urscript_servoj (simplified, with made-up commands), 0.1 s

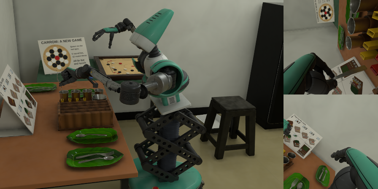R joints 136 116 -62 139 104 -73 20, 366 -335 355, 46 8 -88, 87 15 47, 96, tips 15 -12 123, 21 106 124, 4 106 125, -13 107 122, -28 104 102. L joints 106 43 -85 108 57 -33 -25, 639 -6 196, 83 -8 -56, 2 99 -11, 0, tips 16 -37 125, 16 -56 125, 6 -44 69, -10 -41 60, -22 -40 55. Torso joints 135. Base. Camera 612 1768 816, -23 -90 -36, -97 23 4
right: servoj([2.3696, 2.0178, -1.0892, 2.4283, 1.8189, -1.2672, 0.3486])
right: rq_move(0)
right: set_thumb([0.015, -0.012, 0.123])
right: set_index([0.021, 0.106, 0.124])
right: set_middle([0.004, 0.106, 0.125])
right: set_ring([-0.013, 0.107, 0.122])
right: set_little([-0.028, 0.104, 0.102])
left: servoj([1.8445, 0.7447, -1.4899, 1.8766, 0.9868, -0.5709, -0.4417])
left: rq_move(255)
left: set_thumb([0.016, -0.037, 0.125])
left: set_index([0.016, -0.056, 0.125])
left: set_middle([0.006, -0.044, 0.069])
left: set_ring([-0.010, -0.041, 0.060])
left: set_little([-0.022, -0.040, 0.055])
set_torso([0.135])
set_base([0.000, 0.000, 0.0000])

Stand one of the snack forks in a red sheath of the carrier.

left: servoj([1.8321, 0.7507, -1.4907, 1.8953, 0.9294, -0.5757, -0.4268])
left: set_thumb([0.017, -0.043, 0.123])
left: set_index([0.017, -0.053, 0.124])
left: set_middle([0.006, -0.043, 0.069])
set_base([0.000, 0.000, 0.0001])
